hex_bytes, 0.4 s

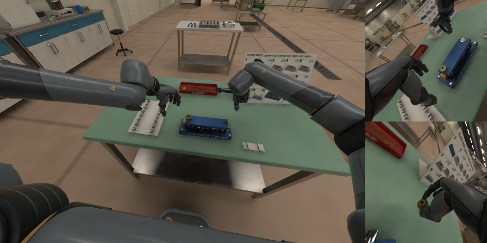R 303 448 502, 21 97 -9, 52 -3 85, 12, tips 16 26 123, 25 66 125, 6 45 64, -14 43 56. L -54 367 401, 4 100 0, -57 2 -82, 70, tips 16 -3 123, 27 -90 125, 6 -90 124, -16 -90 121. Base. Camera 541, 0 75 66, 100 0 0

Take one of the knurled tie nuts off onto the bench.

8788FF91978347C8D4FFF80080080080080080080080080080080080080080080080080080044A800800800800800800800800800800800800800800800
